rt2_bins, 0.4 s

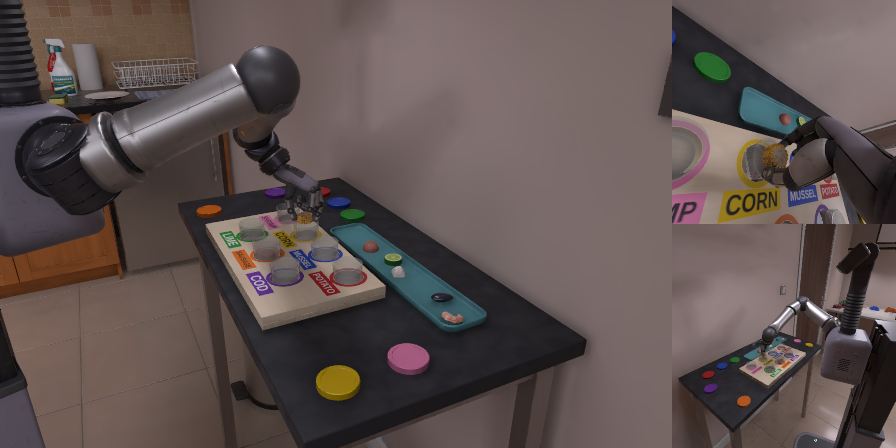R 486 -120 929, 0 0 -100, 62 -78 0, 19, tips 12 17 104, 12 60 105, 5 37 58, -8 35 51. Base. Camera -124 -900 1336, 61 69 -40, 74 -67 -2

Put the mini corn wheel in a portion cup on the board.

0 128 128 128 128 128 128 178 128 123 128 127 134 128 128 128 128 128 128 128 128 128 128
